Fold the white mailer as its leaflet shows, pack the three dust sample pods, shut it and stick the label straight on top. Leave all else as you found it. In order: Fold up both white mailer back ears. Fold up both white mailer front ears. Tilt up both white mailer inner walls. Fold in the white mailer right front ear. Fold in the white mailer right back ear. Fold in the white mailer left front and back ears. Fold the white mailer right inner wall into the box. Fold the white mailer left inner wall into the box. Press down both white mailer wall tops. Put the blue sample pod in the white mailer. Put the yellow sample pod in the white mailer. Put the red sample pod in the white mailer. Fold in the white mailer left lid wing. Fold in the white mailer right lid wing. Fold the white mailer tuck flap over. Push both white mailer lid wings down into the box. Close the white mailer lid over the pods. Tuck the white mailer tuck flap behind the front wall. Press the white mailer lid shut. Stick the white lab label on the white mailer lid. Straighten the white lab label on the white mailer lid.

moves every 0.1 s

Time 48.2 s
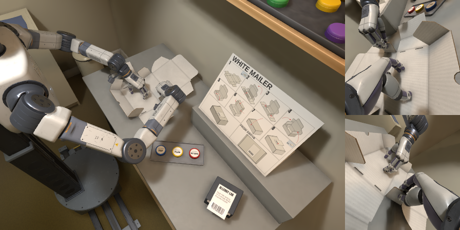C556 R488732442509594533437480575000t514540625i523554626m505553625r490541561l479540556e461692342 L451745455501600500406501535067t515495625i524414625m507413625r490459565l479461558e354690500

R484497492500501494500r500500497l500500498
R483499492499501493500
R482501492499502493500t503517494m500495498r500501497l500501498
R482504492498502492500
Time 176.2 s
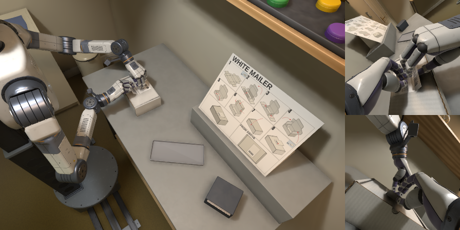C556 R443722448567557548543418538016t515531625i524562626m507562625r490541566l479539559e398721332 L454727455511599490428514568002t515462624i523444625m506444625r490460566l478461559e355695497

Lt498505501
R499499499
hold
R499498499t500503499 Lt498505502
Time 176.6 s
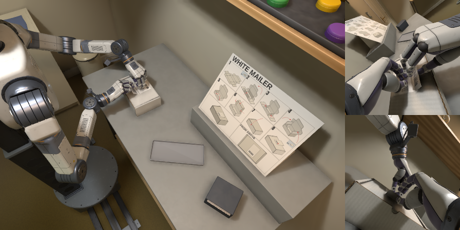C556 R443722447567557548543418538016t515531625i524562626m507562625r490541566l479539559e397721331 L454727455511599490428514568003t515462624i523444625m506444625r490460566l478461559e355695497

hold
Rt500504498
hold
R499499499
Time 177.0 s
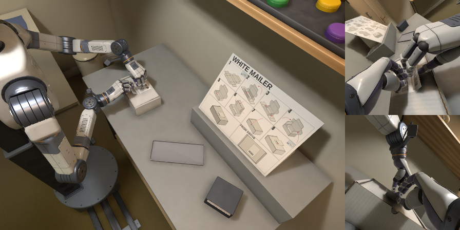C556 R443722447567557548543418538015t515531624i524562626m507562625r490541566l479539559e397721331 L454727455511599490428514568003t515462625i523444625m506444625r490460566l478461559e355695497

R499498499 Lt497505501
hold
R499498500
R499498499 Lt497505500
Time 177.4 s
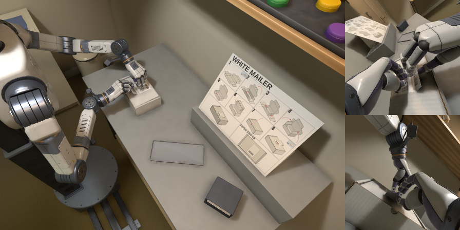C556 R443722447567557548543418538015t515532624i524562626m507562625r490541566l479539559e397721331 L454727455511599490428514568003t515462625i523444625m506444625r490460566l478461559e355695497

hold
R499498499
hold
Rt500503500
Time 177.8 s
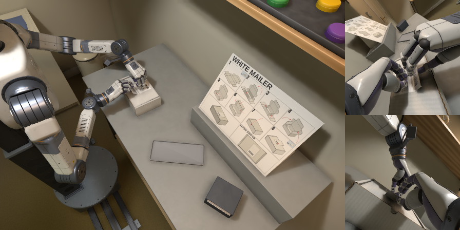C556 R442721447567557548543418538014t515533624i524562626m507562625r490541566l479539559e397721331 L454727455511599490428514568003t515462624i523444625m506444625r490460566l478461559e355695497

R500499500t500500501
R501500500t500497501
R501500500
hold
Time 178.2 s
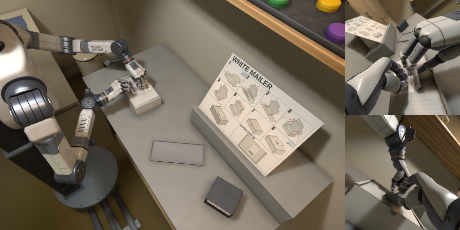C556 R442721446567557548543418538015t515532624i524562626m507562625r490541566l479539559e397721331 L453727455511599490428514568003t515462624i523444625m506444625r490460566l478461559e355695497

R499500500
R498500499
R496500498 Lt498505502
R496501497
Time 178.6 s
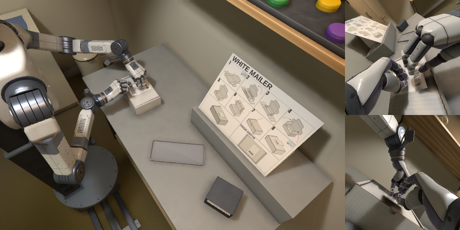C556 R441720446567557548543418538015t515531624i524562626m507562625r490541566l479539559e396721330 L453727455511599490428514568003t515462624i523444625m506444625r490460566l478461559e355695497

R497501498
hold
R501500500 Lt499505501
hold
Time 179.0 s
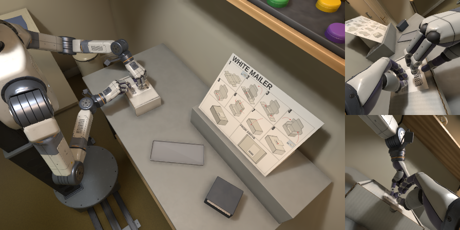C556 R440720445567557548543418538015t515531624i524562626m507562625r490541566l479539559e395721329 L453727455511599490428514568003t515462625i523444625m506444625r490460566l478461559e355695497

hold
hold
Lt499506501
R502501501
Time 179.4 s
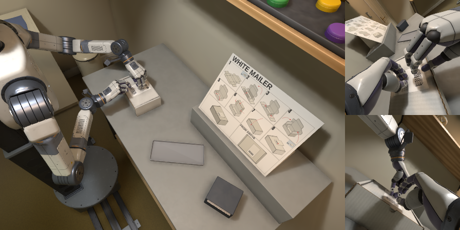C556 R440720445567557548543418538015t515531624i524562626m507562625r490541566l479539559e395721329 L454727455511599491428514568003t515462624i523444625m506444625r490460566l478461559e355695497

R503501501 L500508501
hold
hold
hold
R491498492 L498498500
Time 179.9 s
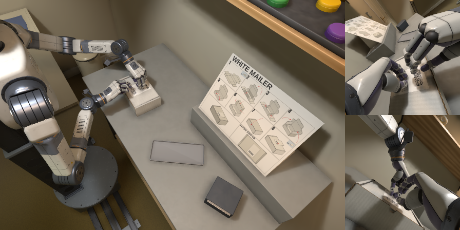C556 R440720445567557548543418538015t515531624i524562626m507562625r490541566l479539559e395721329 L454727455511599490428514568003t515462624i523444625m506444625r490460566l478461559e355695497

R485495483 L496489498
R497492471500499501500 L489487494
R517490464500498502500 L481491488t500498500
R533491459500497502500 L476500485t501496499
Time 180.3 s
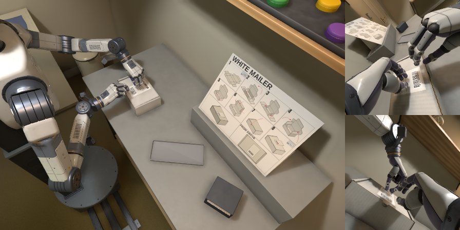C556 R440718436565558548544419538015t515531624i524562626m507562625r490541566l479539559e396717319 L450723453510599491428514568008t514467625i523444625m506444625r490460566l478461559e353695499

R538491460500497502500 L478504486t501495499
R539492460500497503500 L485507491
R539491460500498503500 L492510495
R538491460500498502500 L497512499
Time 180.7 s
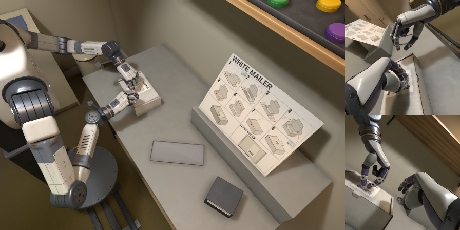C556 R454715421561560551545420540015t515531624i524562626m507562625r490541566l479539559e408707303 L443725449511599490428514568003t515463624i523444625m506444625r490460566l478461559e347697498

R536491463500498502500 L499512500
R525494475 L500508500
R511498489500499501500
hold
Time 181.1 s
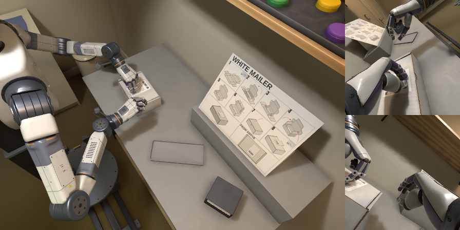C556 R464712411559562553546421541015t515531624i524562626m507562625r490541566l479539559e416696292 L443727449511599491428514568002t515462624i523444625m506444625r490460566l478461559e347698498

R501501501 L501506500
hold
R504499499t500488500i500512500m500512500 L501497500t501515500i500487500m500487500
R508498497t500484500i500516500m500516500 L501480500t501529499i500480500m500480500
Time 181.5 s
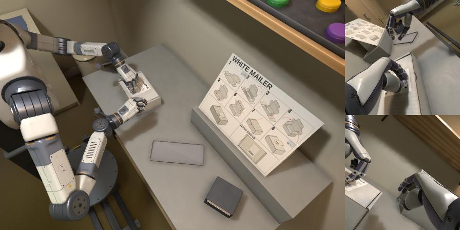C556 R464712411559562553546421541019t515530624i524564626m507564625r490541566l479539559e416696292 L443727449510599491428514568005t515463624i523442625m506442625r490460566l478461559e347698498

R512495495t500486500 L498465506499498499500t501532498i500480500m500480500
R512494494500499500500 L492459518498495498500t500514499
R511494494 L483467532498491497500t499500500
R511494495 L478477543497489495500t499494501
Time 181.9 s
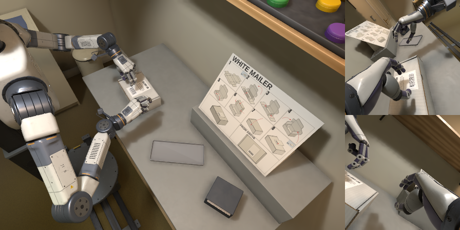C556 R469710409558562553545421542047t515516624i524578626m507578625r490541566l479539559e420693290 L441714454513599490424517563051t516488623i523423625m506423625r490460566l478461559e344694503

R512495495500499500500 L475485550496487494500
R513495495 L474487552496486494500
R513495494 L474488552496486495500
R512495494 L474487551497486495500
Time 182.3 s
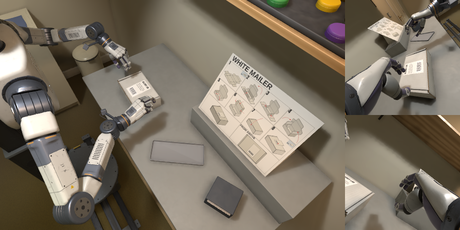C556 R473708407557562554545421542047t515516624i524578626m507578625r490541566l479539559e423689288 L431708473523597488416526548047t515484624i524422625m506422625r490460566l478461559e324689509

R512494494500499500500 L474488551497486494500
R512495495 L474487551497485494500
R510495496 L479490541497489495500
L489494524498494498500
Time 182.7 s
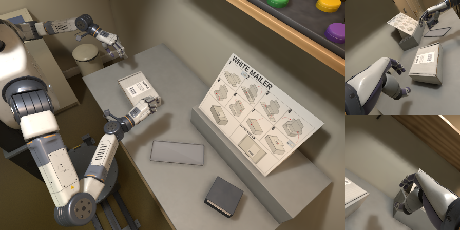C556 R478706405557562555545421543047t515516624i524578626m507578625r490541566l479539559e426684287 L421703492532594489411534531047t515484624i523422625m506422625r490460566l478461559e305681511

hold
R501501500
hold
hold
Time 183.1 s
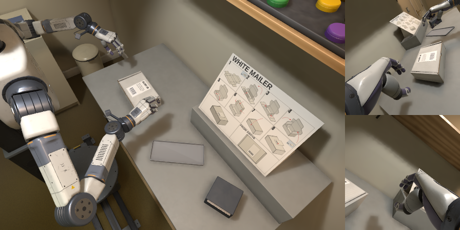C556 R478706405557562554545421543047t515516624i524578626m507578625r490541566l479539559e426684287 L421703494532594489411534530047t515484624i523422625m506422625r490460566l478461559e304680511

hold
R499500500
R499500499
hold
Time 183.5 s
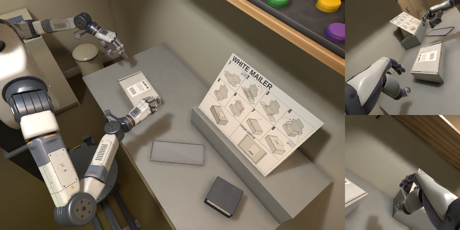C556 R478706405557562554545421543047t515516624i524578626m507578625r490541566l479539559e426684287 L421703494532594489411534530047t515484624i523422625m506422625r490460566l478461559e304680511

hold
R499500500
hold
L502501498
L511505486502505502500
L522509472504512505500
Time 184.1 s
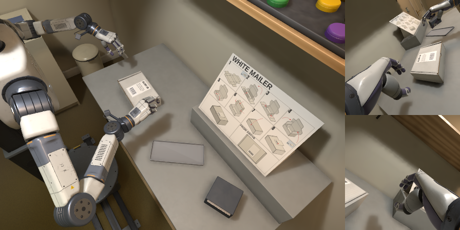C556 R478706405557562554545421543047t515516624i524578626m507578625r490541566l479539559e426684287 L422704492532594489411533531047t515484624i523422625m506422625r490460566l478461559e306681511

L530512462506517507500
L533513459506518508500
R501500500 L532513458506518508500
L531513458506518508500
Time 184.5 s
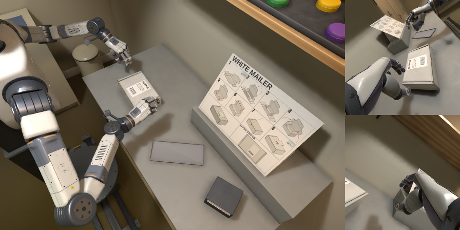C556 R478706405557562554545421543047t515516624i524578626m507578625r490541566l479539559e426684287 L433709478520598490418522553047t515484624i523422625m506422625r490460566l478461559e328688510

L531513459506517507500
L532513459506517507500
L532514459506517507500
L531515460506517507500
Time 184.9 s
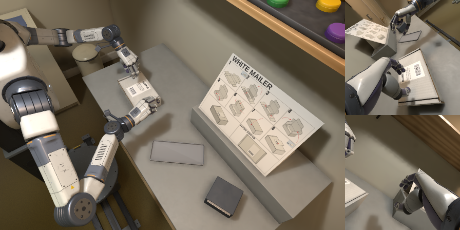C556 R478706405557562554545421543047t515516624i524578626m507578625r490541566l479539559e426684287 L445714462508600495431509572047t515484624i523422625m506422625r490460566l478461559e351689505

L524521468504514506500
L516527479503509504500
L507528490
L502525497501502500500
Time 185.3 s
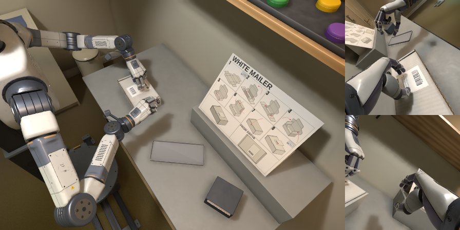C556 R478706405557562554545421542047t515516624i524578626m507578625r490541566l479539559e426684287 L452723453501600499441502581047t515484624i523422625m506422625r490460566l478461559e363690498

L500518500
L500514500
L500508499
hold
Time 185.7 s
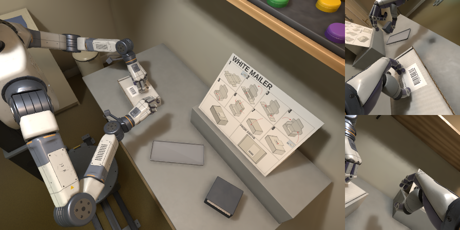C556 R478706405557562554545421543047t515516624i524578626m507578625r490541566l479539559e426684287 L452727453501600499442501581048t515486624i523422625m506422625r490460566l478461559e363691497

Lt500498501m500500501
L500507501t501497500i500501500m500501500
Lt501492500i500503500m500503500r500500498l500500499
Lt501489499i500505499m500504499r500500497l501500497
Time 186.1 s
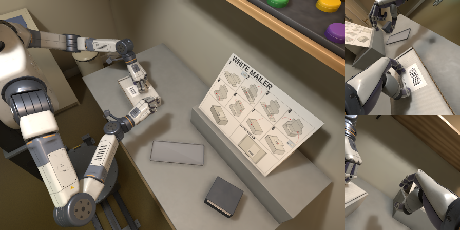C556 R477706405557562554545421542047t515516624i524578626m507578625r490541566l479539559e426684287 L452727453501600500442501581047t515486624i523423625m506423625r490460566l478461559e363691497

Li500504500
Lt500492500i500501500m500501500r500500497
Lt500500501i500496501m500496501r500500502l500500502
L500503499i500495500r500500502l500500502
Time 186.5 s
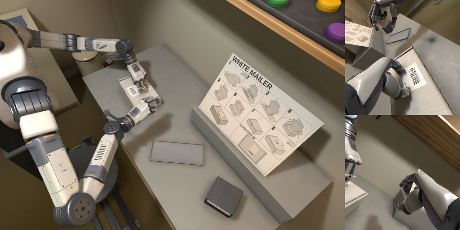C556 R477706405557562554545421543047t515516624i524578626m507578625r490541566l479539559e426684287 L452727453501600500442501581043t515484624i523426625m506425625r490460563l479461557e363691497

L500494500i500496500
L497481504498498499500r500500502l500500501
L492463512497496498500
L482458523497493497500r500500501
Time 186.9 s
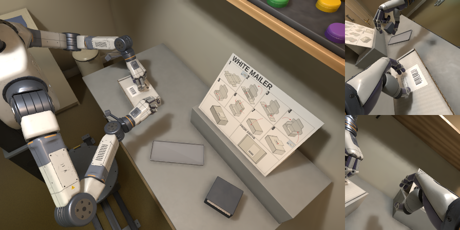C556 R478706405557562554545421543047t515516624i524578626m507578625r490541566l479539559e426684287 L451721455502600498440502580047t515484625i524422625m506422625r490460566l479461559e362689499

L473466535496489495500
L466479544494486494500e445495527
L464485549494485494500e437495524
L463486550494485494500
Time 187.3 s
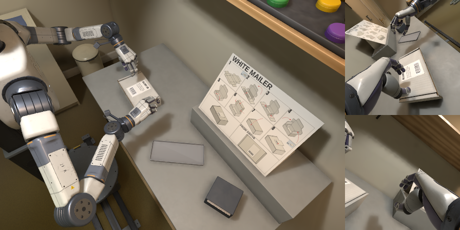C556 R478706405557562555545421543047t515516624i524578626m507578625r490541566l479539559e426684287 L440711469510599493428512569047t515484625i524422625m506422625r490460566l479461559e343687509

L463486548494485494500
L463486547494485494500
L464486548494484494500
L470488541495487495500
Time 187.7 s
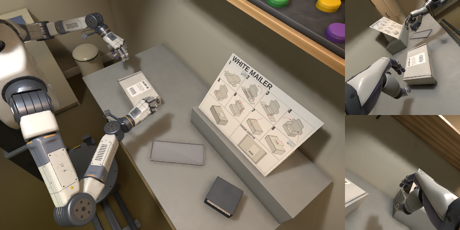C556 R478706405557562555545421543047t515516624i524578626m507578625r490541566l479539559e426684287 L426705487520597489418523552047t515484625i524422625m506422625r490460566l479461559e319683513

L482493524
hold
hold
hold
